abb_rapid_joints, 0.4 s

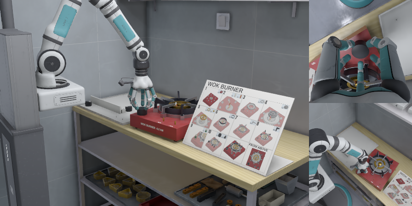R joints 14 18 128 0 34 -33, 456 -99 116, 1 0 -100, 95 31 0, 57, tips 0 -37 146, 35 -11 147, 22 30 147, -21 30 146, -35 -11 146. Torso joints 688. Base. Camera -443 -1584 626, 53 80 -28, 84 -55 -1
MoveAbsJ [14.3,17.7,127.7,0.2,34.2,-32.7], vmax, fine, tool0;
g_MoveTo 57.5;
Set_thumb [0.0,-36.8,146.2];
Set_index [35.1,-11.3,146.8];
Set_middle [21.5,29.7,146.8];
Set_ring [-21.3,30.0,146.4];
Set_little [-35.0,-11.3,146.5];
Set_torso [687.7];
Set_base [0.0,0.0,0.0];

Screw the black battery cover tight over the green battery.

MoveAbsJ [14.2,17.7,127.7,-0.1,34.4,-80.7], vmax, fine, tool0;
g_MoveTo 57.6;
Set_thumb [0.0,-36.5,146.2];
Set_index [34.4,-11.5,146.7];
Set_middle [21.6,29.9,146.9];
Set_ring [-21.6,30.1,146.5];
Set_little [-35.1,-11.4,146.4];
Set_base [-0.1,0.0,0.0];
